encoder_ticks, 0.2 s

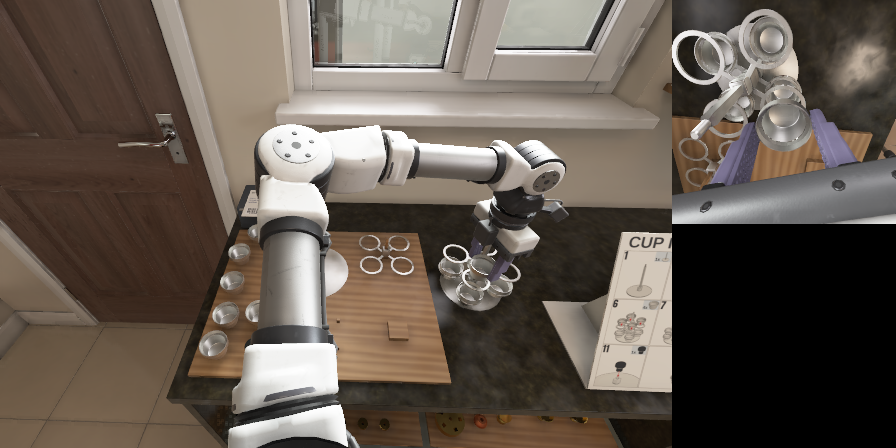R joints 4 106 97 96 75 82 -9, 572 -415 144, 1 1 -100, -100 -3 -1, 53. Torso joints 638. Base. Head -15 43. Camera 250 -22 635, 71 -19 -68, -26 -97 0
2090,3255,3157,3143,2903,2975,1940,53,638,0,0,2048,1876,2537

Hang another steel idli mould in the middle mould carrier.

2090,3250,3161,3145,2909,2967,1939,44,638,0,0,2048,1876,2537
